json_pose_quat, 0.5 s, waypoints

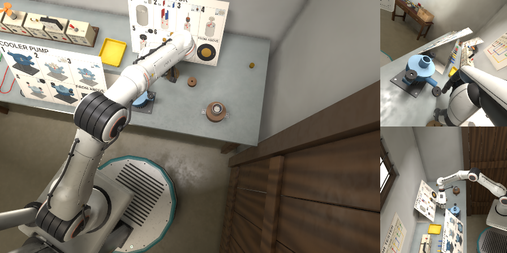R 666 126 79, 4 2 -100, -36 93 0, 30, tips 21 30 176, 22 101 178, 9 62 104, -14 58 92, -30 56 83. Camera 349 -257 1114, 18 11 -98, 53 -85 1
{"arm": {"position": [0.666, 0.126, 0.079], "rotation": [0.019, -0.184, 0.983, 0.005], "gripper": 0.030, "thumb": [0.021, 0.030, 0.176], "index": [0.022, 0.101, 0.178], "middle": [0.009, 0.062, 0.104], "ring": [-0.014, 0.058, 0.092], "little": [-0.030, 0.056, 0.083]}}

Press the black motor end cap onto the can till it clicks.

{"arm": {"position": [0.665, 0.181, 0.052], "rotation": [-0.003, -0.246, 0.969, -0.003], "gripper": 0.033, "thumb": [0.022, 0.029, 0.176], "index": [0.021, 0.104, 0.178], "middle": [0.009, 0.062, 0.105], "ring": [-0.014, 0.058, 0.094], "little": [-0.030, 0.055, 0.085]}}
